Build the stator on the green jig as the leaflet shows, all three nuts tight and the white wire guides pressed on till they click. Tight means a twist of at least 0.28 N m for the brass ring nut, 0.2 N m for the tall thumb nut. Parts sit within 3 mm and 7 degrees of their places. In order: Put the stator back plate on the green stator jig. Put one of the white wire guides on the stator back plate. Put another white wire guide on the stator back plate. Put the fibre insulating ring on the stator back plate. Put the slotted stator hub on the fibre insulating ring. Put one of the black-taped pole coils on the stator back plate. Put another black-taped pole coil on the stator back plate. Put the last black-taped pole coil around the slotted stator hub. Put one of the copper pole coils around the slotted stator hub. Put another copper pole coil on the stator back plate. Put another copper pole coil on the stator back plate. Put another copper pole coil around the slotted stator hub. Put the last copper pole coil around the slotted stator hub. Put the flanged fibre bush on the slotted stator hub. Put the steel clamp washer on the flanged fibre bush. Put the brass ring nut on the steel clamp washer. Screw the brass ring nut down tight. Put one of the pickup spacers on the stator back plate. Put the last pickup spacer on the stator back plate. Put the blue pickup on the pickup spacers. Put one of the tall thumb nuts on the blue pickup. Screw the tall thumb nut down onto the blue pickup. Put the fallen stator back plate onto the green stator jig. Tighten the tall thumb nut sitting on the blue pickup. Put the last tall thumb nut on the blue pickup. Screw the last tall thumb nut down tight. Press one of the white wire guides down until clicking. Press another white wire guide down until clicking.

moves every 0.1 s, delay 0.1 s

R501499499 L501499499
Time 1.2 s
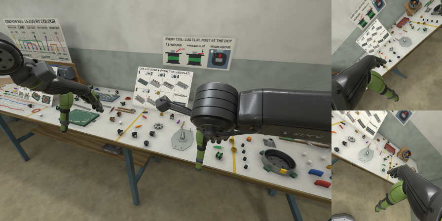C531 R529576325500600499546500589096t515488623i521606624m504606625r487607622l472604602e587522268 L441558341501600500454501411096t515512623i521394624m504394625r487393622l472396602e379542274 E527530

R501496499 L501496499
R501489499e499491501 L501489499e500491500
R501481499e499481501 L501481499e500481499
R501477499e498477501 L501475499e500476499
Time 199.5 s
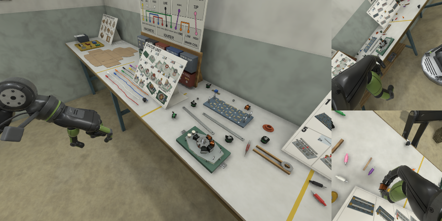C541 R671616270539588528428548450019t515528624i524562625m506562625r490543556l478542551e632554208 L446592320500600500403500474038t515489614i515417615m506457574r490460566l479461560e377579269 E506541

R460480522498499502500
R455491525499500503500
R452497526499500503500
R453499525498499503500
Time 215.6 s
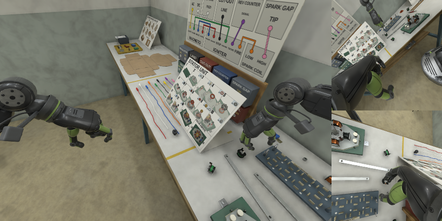C541 R589610329549587493414550512044t515517625i524576626m506576625r491540566l478539559e623547270 L446592320500600500403500474038t515489614i515417615m506457574r490460566l479461560e378579268 E506541

R540500491500518500500
R540500491500517500500
R540500491500517500500e508500482
R540500491500518500500e507498482
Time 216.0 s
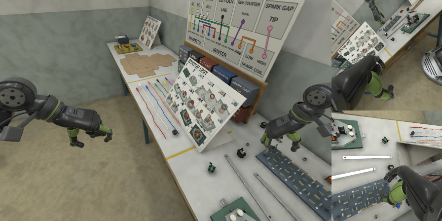C541 R607611325545587480420549535044t515517625i524576626m506576625r491540566l478539559e629549259 L446592320500600500403500474038t515489614i515417615m506457574r490460566l479461560e377579268 E506541

R541500490500518500500
R540500490500518500500
R540500490500518500500
R540500490500517499500
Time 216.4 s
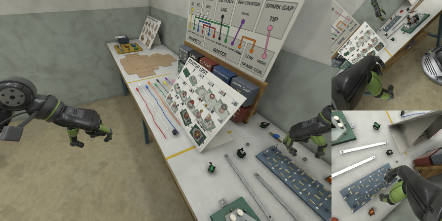C541 R624611320538587468433549556044t515517625i524576626m506576625r491540566l478539559e632549251 L446592320500600500403500474038t515489614i515417615m506457574r490460566l479461560e377579269 E506541

R540500491500517499500
R540500491500517500500
R540501490500518500500
R539504490500518500500
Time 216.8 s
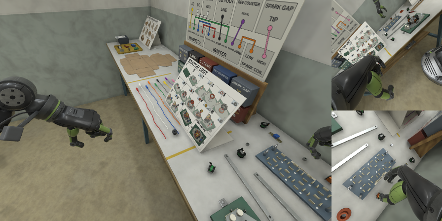C541 R642612316528587459451549572044t515517625i524576626m506576625r491540566l478539559e633551247 L446592320500600500403500474038t515489614i515417615m506457574r490460566l479461560e377579269 E506541

R537509491500517499500
R531519492500517499500e498503504
R524527494500517500500e499504506
R514527497500514500500
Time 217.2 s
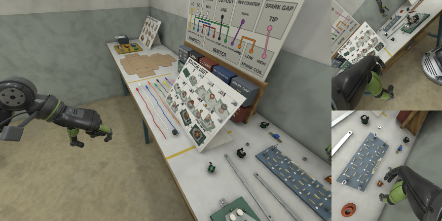C541 R657619312516587453472550582044t515517625i524576626m506576625r491540566l478539559e633552247 L446592320500600500403500474038t515489614i515417615m506457574r490460566l479461560e377579269 E506541

R505523498500511499500
R501513498501506499500
hold
hold
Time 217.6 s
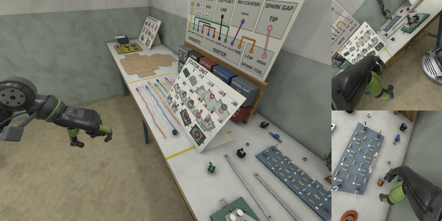C541 R659627311509587451484550585044t515517625i524576626m506576625r491540566l478539559e632555249 L446592320500600500403500474038t515489614i515417615m506457574r490460566l479461560e377579268 E506541

R499498500500500500500
hold
hold
hold
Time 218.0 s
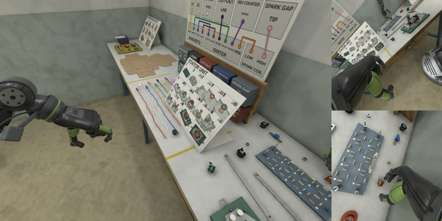C541 R659627312509587451484550585044t515517625i524576626m506576625r491540566l478539559e632555249 L446592320500600500403500474038t515489614i515417615m506457574r490460566l479461560e377579268 E506541

hold
R498498499
R497498499
hold
hold
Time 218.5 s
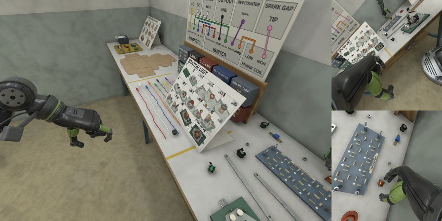C541 R659627312509587451483550585044t515517625i524576626m506576625r491540566l478539559e632555249 L446592320500600500403500474038t515489614i515417615m506457574r490460566l479461560e377579269 E506541

hold
R497508500500497500500
R496518502500494500500
R497521502500495500500
R498519500
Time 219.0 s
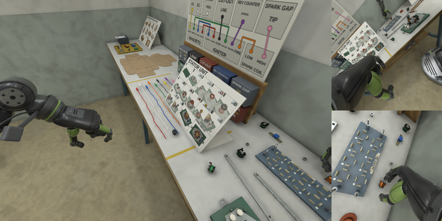C541 R658631312511587451480550584044t515517625i524576626m506576625r491540566l478539559e632556250 L446592320500600500403500474038t515489614i515417615m506457574r490460566l479461560e377579269 E506541

R499514499
R499507499
R499502499
Ri500501500
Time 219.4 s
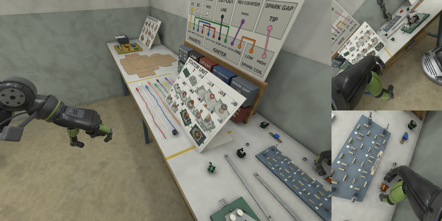C541 R658638312512587452478550584044t515517625i524575625m506576625r491540566l478539559e631558252 L446592320500600500403500474038t515489614i515417615m506457574r490460566l479461560e377579268 E506541

Rt500506500i500495500m500495500
hold
Rt500506499i500495500m500495500
Rt500506499i500495500m500495500
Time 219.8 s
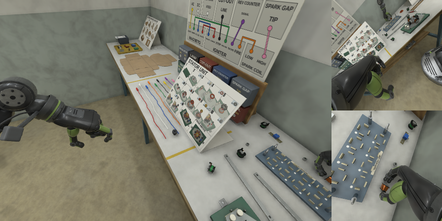C541 R658638312512587452478550584035t515521625i523571625m506573625r491540566l478539559e631559252 L446592320500600500403500474038t515489614i515417615m506457574r490460566l479461560e377579268 E506541

Ri500495500m500495500
Ri500495500m500495500
Rt500498500i500499500m500495500
Ri500501500m500495500
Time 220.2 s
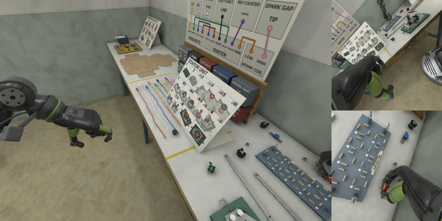C541 R658638312512587452478550584025t515526624i524566626m506567626r491540566l478539559e631559252 L446592320500600500403500474038t515489614i515417615m506457574r490460566l479461560e377579268 E506541

Rt500502500i500498500m500499500
Rt500508499i500495499m500498498r499500499l501500499
Rt500512498i499494499m500497498r499500497l501500497
Rm500496498r500500497
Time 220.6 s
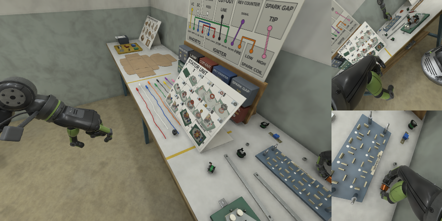C541 R658638312512587452478550584023t515526624i524564625m506564625r490540566l479539559e631559252 L446592320500600500403500474038t515489614i515417615m506457574r490460566l479461560e377579268 E506541

Rt501511497i499494498m500495498r500500497l501500497
Rm500494498r500500497
Ri500493498r500500497l501501498
R500499499r500500497l500500498
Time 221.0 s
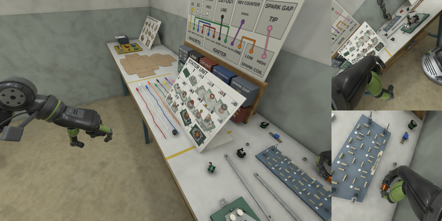C541 R658638312512587452478550584021t515527624i523563625m506564625r490540562l479539555e631559252 L446592320500600500403500474038t515489614i515417615m506457574r490460566l479461560e377579269 E506541

Ri499494499m500495499l500500498
Rt501511498r500501497l500500498
R499495499
R499490499
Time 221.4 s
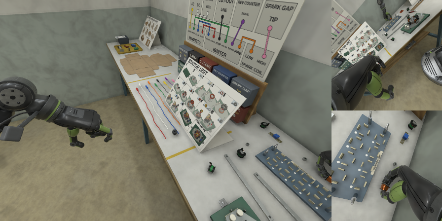C541 R658638312512587452478550584021t515527624i524563626m506563625r490540559l479540553e631559252 L446592320500600500403500474038t515489614i515417615m506457574r490460566l479461560e377579269 E506541

R500480499r500501499l500501499
R499469499
R497457499501496500500
R492450498501492500500r499501499l500501499e504484488 Le500501500
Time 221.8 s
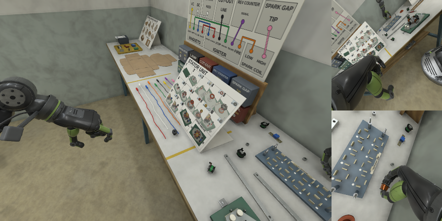C541 R658630312512587452478550584021t515528624i524563626m507563625r490542557l479540551e632556249 L446592320500600500403500474038t515489614i515417615m506457574r490460566l479461560e377579268 E506541

R480452497502488500500
R467460496502484501500
R456476495502482501500
R449489494502482501500
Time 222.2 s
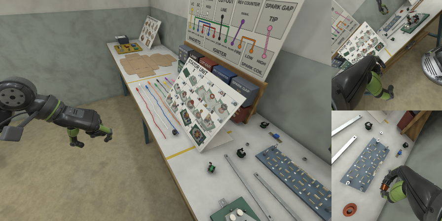C541 R650611312520588458463547580021t515528624i524563626m507563625r490542556l478541551e634551242 L446592320500600500403500474038t515489614i515417615m506457574r490460566l479461560e377579269 E506541

R445496494502483502500
R445498494502483503500
R445499494502482503500
R445500494501482503500
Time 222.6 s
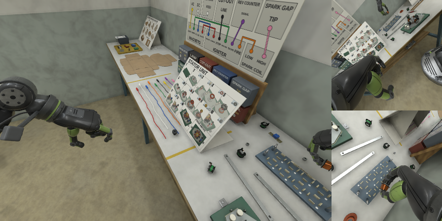C541 R627608310529590468442543569020t515528624i524563626m507563625r490542556l478541551e635551236 L446592320500600500403500474038t515489614i515417615m506457574r490460566l479461560e377579269 E506541

R445499494501483503500e498497507
R445499494502483503500e498495509
R445499494502482503500
R446499493501482503500
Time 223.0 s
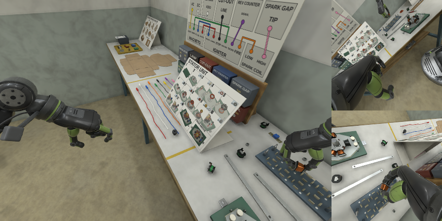C541 R604608308533592478424539551020t515528624i524563626m507563625r490542556l478541551e634550239 L446592320500600500403500474038t515489614i515417615m506457574r490460566l479461560e377579269 E506541

R446499494501483503500
R446499494501483503500
R447499494501483503500
R448499494501483503500e489494532
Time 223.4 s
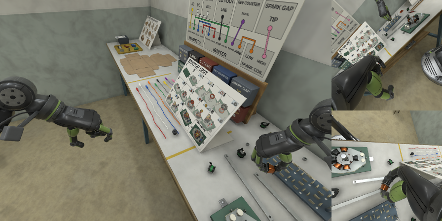C541 R580608306534593489411536529020t515528624i524563626m507563625r490542556l478541551e632549249 L446592320500600500403500474038t515489614i515417615m506457574r490460566l479461560e378579269 E506541

R455499494500485503500
R467499495500489503500
R482499497500494502500
hold
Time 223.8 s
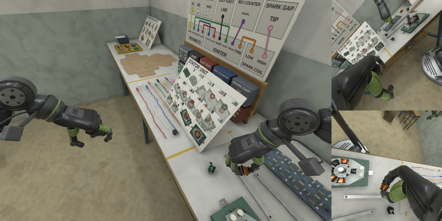C541 R561608304532595497406532509020t515528624i524563626m507563625r490542556l478541551e628547261 L446592320500600500403500474038t515489614i515417615m506457574r490460566l479461560e378579269 E506541

hold
hold
hold
Rt502511497r500501500
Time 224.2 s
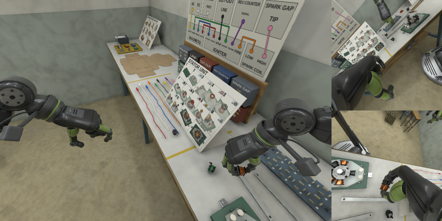C541 R559608304531595497405532507020t515528624i524563626m507563625r490542556l478541551e627547262 L446592320500600500403500474038t515489614i515417615m506457574r490460566l479461560e378579269 E506541

hold
R501500500
hold
R501499499
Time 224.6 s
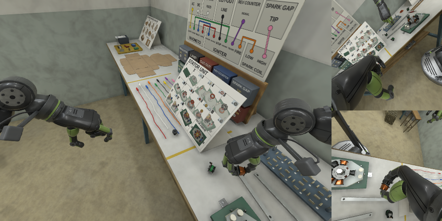C541 R560608305531595497405531507020t516528624i524563626m507563625r490543556l478541551e627547262 L446592320500600500403500474038t515489614i515417615m506457574r490460566l479461560e378579269 E506541

hold
hold
B497502495
B489507482
B479514464
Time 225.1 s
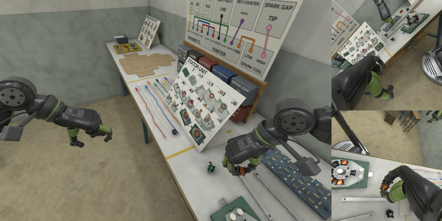C541 R560608304531595497405531507020t516528624i524563626m507563625r490543556l478541551e627547263 L446592320500600500403500474038t515489614i515417615m506457574r490460566l479461560e377579267 E506541

B471520449
B466524442
B466524443
B471521450
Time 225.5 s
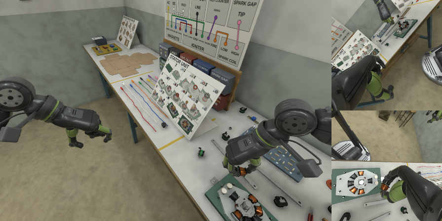C541 R560608304531595498405531507020t516528624i524563626m507563625r490543556l478541551e628547267 L446592320500600500403500474038t515489614i515417615m506457574r490460566l479461560e377579267 E506541

B479515463
B490507481
hold
hold
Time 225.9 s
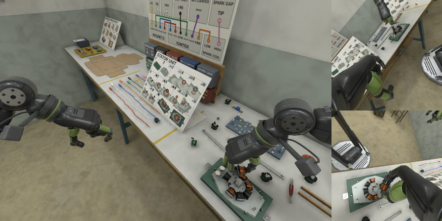C541 R560608305532595498405532507020t516528624i524563626m507563625r490543556l478541551e629548264 L447592321500600500403500474038t515489614i515417615m506457574r490460566l479461560e379579270 E506541

hold
hold
hold
hold
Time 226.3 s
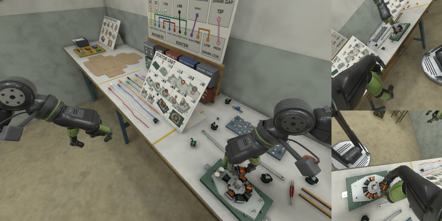C541 R560608304531595497405531507020t516528624i524563626m507563625r490543556l478541551e627548262 L446592320500600500403500474038t515489614i515417615m506457574r490460566l479461560e377579268 E506541

hold
hold
hold
R494514498501496502500
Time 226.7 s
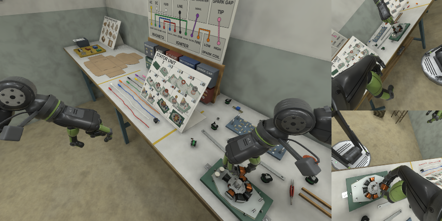C541 R560608305531595497405531507020t516528624i524563626m507563625r490543556l478541551e627548262 L446592320500600500403500474038t515489614i515417615m506457574r490460566l479461560e378579269 E506541

R487529496501493504500
R485534496500495503500t500510497m499496498
R486531497
R491519498
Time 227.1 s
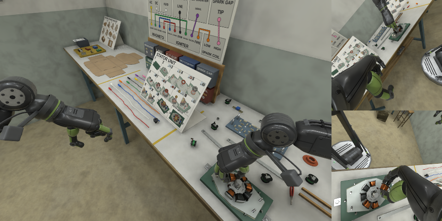C541 R554620304528596500404528501020t516528624i523563626m506563625r490543556l478541551e626552265 L446592320500600500403500474038t515489614i515417615m506457574r490460566l479461560e378579269 E506541

hold
R500499498
hold
R501499499
